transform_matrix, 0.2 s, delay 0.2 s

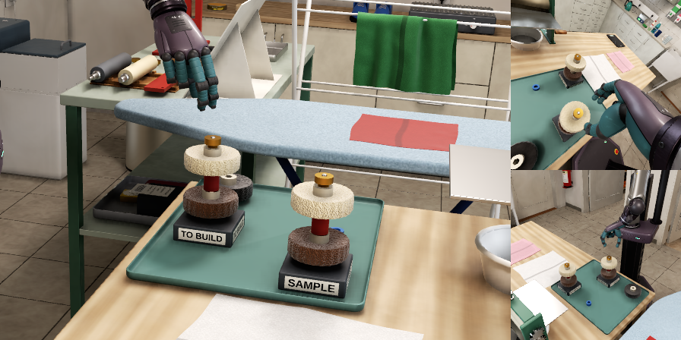R 484 28 248, 18 6 -98, 27 -96 -1, 51, tips 16 14 124, 24 80 125, 6 80 125, -10 41 63, -22 40 58. Camera 435 -1295 587, 10 94 -33, 99 -9 5
matrix: 0.947 0.266 0.178 0.484 0.260 -0.964 0.060 0.028 0.187 -0.011 -0.982 0.248; gripper: 0.051; thumb: 0.016 0.014 0.124; index: 0.024 0.080 0.125; middle: 0.006 0.080 0.125; ring: -0.010 0.041 0.063; little: -0.022 0.040 0.058

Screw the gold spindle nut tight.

matrix: 0.844 0.420 0.334 0.438 0.389 -0.908 0.158 0.025 0.370 -0.003 -0.929 0.275; ring: -0.010 0.041 0.065; little: -0.021 0.040 0.059
